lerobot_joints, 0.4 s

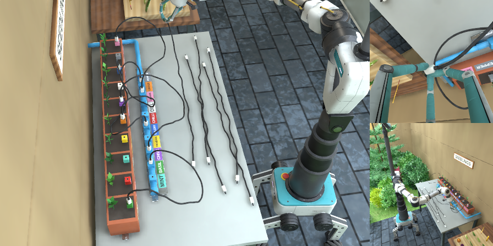R joints 74 64 -66 85 63 -79 -18, 700 -571 996, 39 -19 -90, 75 63 20, 10, tips 0 -13 198, -7 7 193, -12 4 198. Torso joints 360. Base. Camera 617 1095 2294, 0 -62 -78, -100 0 0
{"j1.pos": 74.1, "j2.pos": 63.9, "j3.pos": -66.1, "j4.pos": 85.3, "j5.pos": 62.8, "j6.pos": -78.7, "j7.pos": -17.5, "grip.pos": 6, "thumb_x.pos": 0.0, "thumb_y.pos": -12.5, "thumb_z.pos": 197.6, "index_x.pos": -7.0, "index_y.pos": 7.1, "index_z.pos": 193.3, "middle_x.pos": -11.6, "middle_y.pos": 4.2, "middle_z.pos": 197.9, "t1.pos": 359.8, "forward.pos": 0.0, "left.pos": 0.0, "turn_left.pos": 0.0}

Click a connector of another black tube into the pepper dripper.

{"j1.pos": 76.7, "j2.pos": 55.4, "j3.pos": -59.6, "j4.pos": 69.6, "j5.pos": 68.7, "j6.pos": -75.1, "j7.pos": -7.9, "grip.pos": 26, "thumb_x.pos": 0.0, "thumb_y.pos": 20.6, "thumb_z.pos": 182.5, "index_x.pos": -27.7, "index_y.pos": -16.1, "index_z.pos": 176.7, "middle_x.pos": 29.4, "middle_y.pos": -16.7, "middle_z.pos": 174.9, "t1.pos": 360.9, "forward.pos": 0.1, "left.pos": -0.1, "turn_left.pos": 0.0}
